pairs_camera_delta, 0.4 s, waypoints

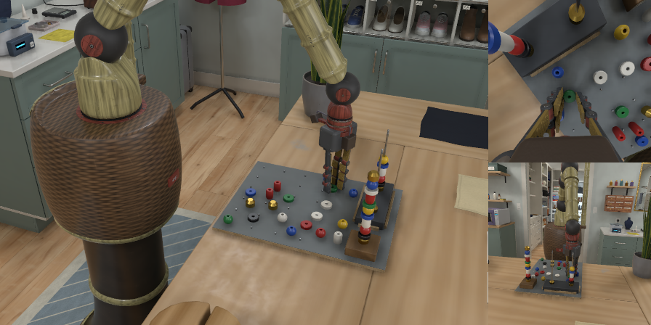R 239 55 1408, 0 84 54, -76 35 -55, 27. Base. Camera 833, 0 -85 -53

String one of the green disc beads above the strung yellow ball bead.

position x=+0 y=-25 z=-16 rotation rx=+0.0 ry=-0.1 rz=+0.2 grip=-10 | base forward=+0 left=+0 turn_left=+0.0
